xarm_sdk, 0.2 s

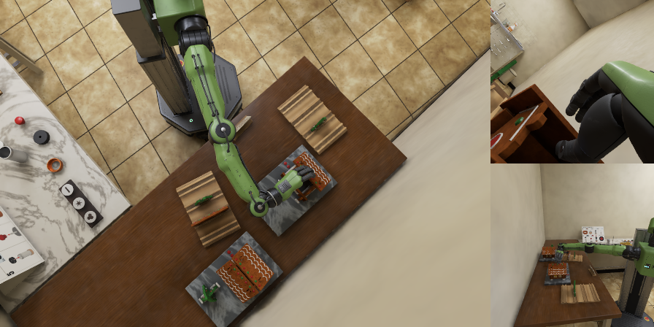R 361 -706 140, 73 9 -68, 57 47 68, 33, tips 15 23 124, 21 72 125, 4 72 125, -12 72 122. Base. Camera 115 -810 1397, 3 15 -99, 98 -21 0
arm.set_servo_cartesian([360.8, -705.9, 139.7, 135.2, 16.7, 113.5])
arm.set_gripper_position(296)
arm.move_thumb(14.9, 23.4, 124.4)
arm.move_index(20.9, 72.1, 124.9)
arm.move_middle(4.4, 71.7, 125.1)
arm.move_ring(-12.4, 72.2, 121.8)
base.move(0.0, 0.0, 0.0)

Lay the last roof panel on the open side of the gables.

arm.set_servo_cartesian([346.5, -708.1, 161.3, 135.5, 18.3, 114.3])
arm.set_gripper_position(317)
arm.move_thumb(15.2, 21.7, 124.3)
arm.move_index(20.9, 72.3, 124.9)
arm.move_middle(4.5, 72.3, 125.0)
arm.move_ring(-12.4, 72.7, 121.7)
